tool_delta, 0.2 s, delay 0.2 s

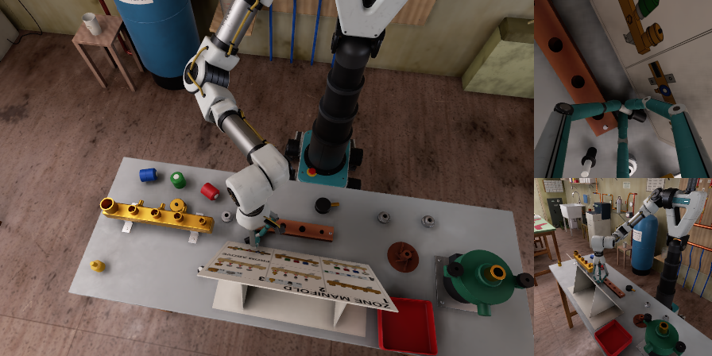R -40 928 282, 3 100 -4, -92 1 -39, 8, tips 0 -10 198, 9 5 199, -10 5 199. Base. Camera 947, -1 89 45, 100 2 0

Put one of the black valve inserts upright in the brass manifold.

R500501486500501501492t500510496i486493494m514492494 B500500500
